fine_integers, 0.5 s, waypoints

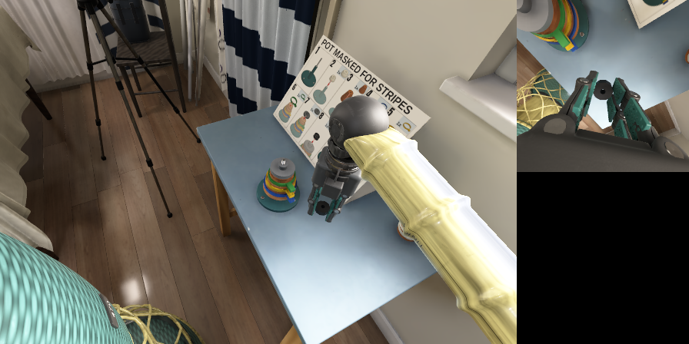R 640 -71 901, -1 -1 -100, 47 -88 0, 28. Camera 314 -225 1413, 41 47 -78, 79 -61 4
64041,-7142,90145,30450,7596,-253,2758

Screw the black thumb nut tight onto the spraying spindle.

65198,5094,95115,28895,12282,-100,1879
